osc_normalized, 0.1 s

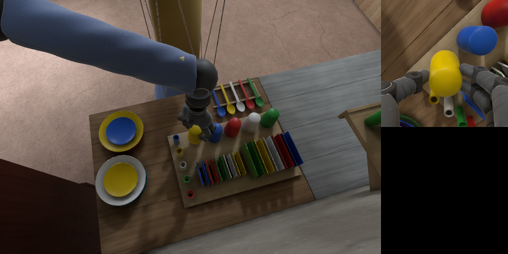R 683 -179 135, 1 0 -100, 77 64 1, 47, tips 0 -35 176, 15 33 178, -15 35 178. Base. Camera 983 -315 927, -37 14 -92, 33 94 1

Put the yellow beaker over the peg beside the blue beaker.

[0.001, -0.004, -0.070, 0.000, 0.000, 0.000, 0.58, 0.000, 0.000, 0.000, 0.000, 0.000, 0.000, 0.000, 0.000, 0.000, 0.000, 0.000, 0.000]
